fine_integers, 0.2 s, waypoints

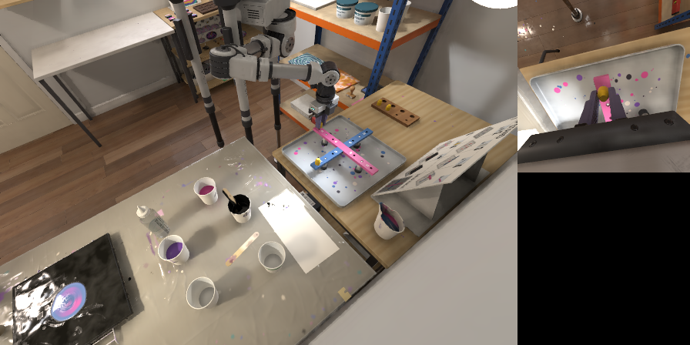R 529 -191 94, -1 0 -100, 41 91 0, 19. Base. Camera 750 -942 774, -37 48 -79, 85 51 -9
52931,-19127,9377,-6618,-30654,7,1875,0,0,0

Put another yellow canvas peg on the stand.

53020,-19088,9029,-6630,-30659,10,0,-7,-19,-1
